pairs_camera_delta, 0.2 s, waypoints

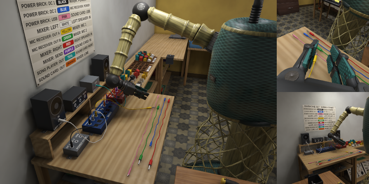R 37 13 1334, 83 34 44, 22 52 -83, 34. Base. Camera 762, 2 -89 -46

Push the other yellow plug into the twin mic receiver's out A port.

position x=+23 y=+19 z=+31 rotation rx=-1.7 ry=+4.1 rz=-6.3 | base forward=+0 left=+0 turn_left=+0.0
